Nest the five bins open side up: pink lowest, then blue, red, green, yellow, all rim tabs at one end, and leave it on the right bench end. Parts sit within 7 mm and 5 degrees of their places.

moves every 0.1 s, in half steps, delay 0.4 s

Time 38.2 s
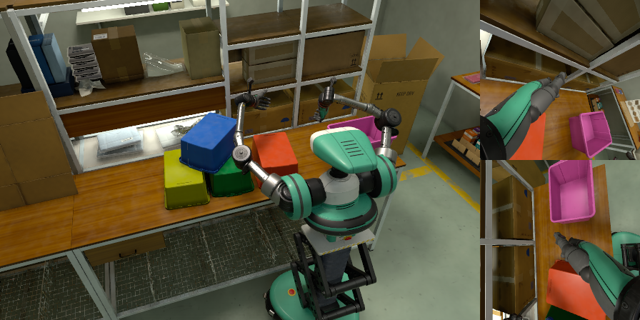C541 R584757643440548564569572511000t564596580i523581605m505583612r487578605l468569591e668750603 L535758665595530509521460411000t564405580i523420605m505416611r487422605l468431591e493768560

B500571500
B500570500
B500569500
B500568500
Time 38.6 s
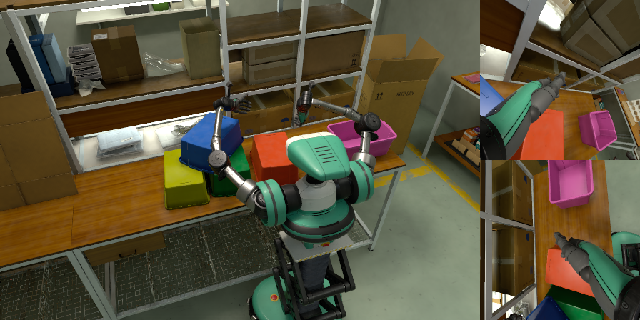C541 R557757634440548564569572511000t564596580i523580605m505583612r487578605l468569591e642750594 L508758656595530509521460411000t564405580i523420605m505416611r487422605l468431591e466768551

B500566500
B500563500
B500560500
R502500500 B500556500
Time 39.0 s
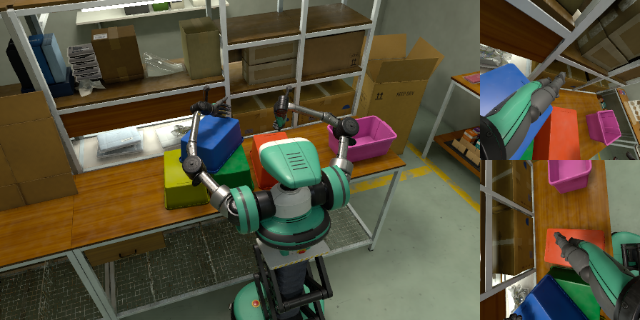C541 R529757626440548564569572511000t564596580i523581605m505583612r487578605l468569591e614750586 L480758648595530509521460411000t564405580i523420605m505416611r487422605l468431591e439768543

B500552500
B500548501
B499545500
B500540500
